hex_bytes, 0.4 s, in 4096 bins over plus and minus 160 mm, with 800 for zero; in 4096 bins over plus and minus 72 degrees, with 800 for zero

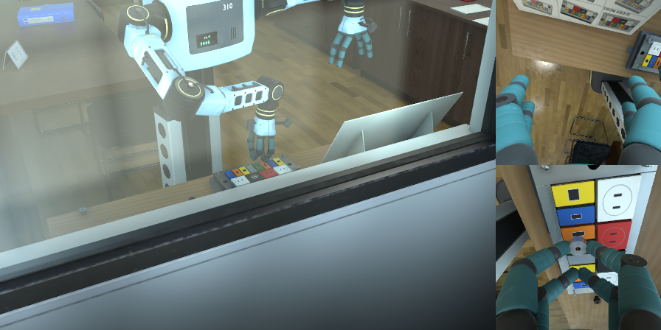R 9 884 1557, -16 98 -8, 34 -2 -94, 14, tips 19 -15 131, 19 15 131, -19 6 128, -19 -6 128. L 304 628 1722, 0 100 0, -81 0 -59, 112, tips 19 66 131, 19 -66 131, -19 -66 131, -19 66 131. Base. Camera 966, -1 51 86, 100 3 0

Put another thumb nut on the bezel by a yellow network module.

AC97637C07D77C5684FFF800800800800800800800800800800800800800800800800800800000800800800800800800800800800800800800800800800
